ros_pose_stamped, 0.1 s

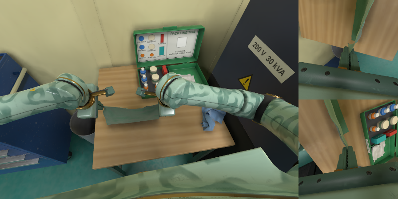R 378 -118 220, 38 -1 -93, 92 -14 38, 2. L 418 126 217, 34 -10 -94, -93 13 -35, 2. Base. Head -11 56. Camera 105 -14 687, 55 -11 -83, -20 -98 0
right_pose: {position: {x: 0.3780, y: -0.1182, z: 0.2199}, orientation: {x: 0.740, y: 0.645, z: 0.144, w: 0.129}}
right_gripper: {position: 0.0019}
left_pose: {position: {x: 0.4183, y: 0.1258, z: 0.2174}, orientation: {x: -0.642, y: 0.746, z: -0.149, w: 0.097}}
left_gripper: {position: 0.0019}
base: {forward: 0.0000, left: 0.0000, turn_left: 0.000}
head: {pan: -0.199, tilt: 0.980}

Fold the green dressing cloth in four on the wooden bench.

right_pose: {position: {x: 0.3778, y: -0.1181, z: 0.2193}, orientation: {x: 0.740, y: 0.645, z: 0.144, w: 0.129}}
right_gripper: {position: 0.0044}
left_pose: {position: {x: 0.4177, y: 0.1260, z: 0.2168}, orientation: {x: -0.642, y: 0.746, z: -0.149, w: 0.097}}
left_gripper: {position: 0.0044}
head: {pan: -0.198, tilt: 0.980}
